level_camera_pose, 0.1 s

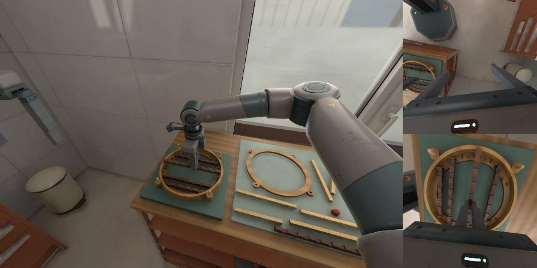R -30 494 436, 0 100 0, 27 0 96, 11. L -452 240 301, 0 100 0, -100 0 -7, 128. Base. Camera 560, 0 59 81, 100 0 0
R493623359500600500527500596011 L387560325500600500400500493128 B500500500

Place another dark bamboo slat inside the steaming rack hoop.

R493625359500600500527500596000
